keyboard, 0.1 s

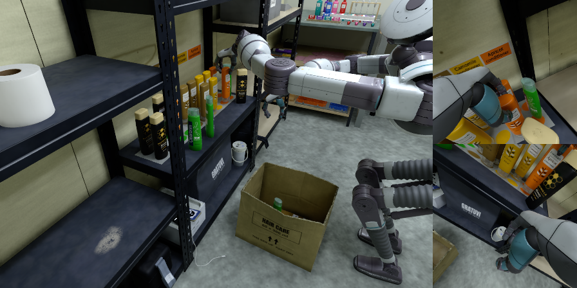R 334 762 1444, 13 99 -7, -87 15 46, 51, tips 21 22 153, 30 93 155, 6 94 155. L 53 542 1584, -2 97 24, 87 14 -47, 33, tips 22 -31 153, 30 -84 155, 6 -84 154. Base. Camera 1339, 0 55 83, 100 0 0

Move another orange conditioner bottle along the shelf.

L> w1 x15
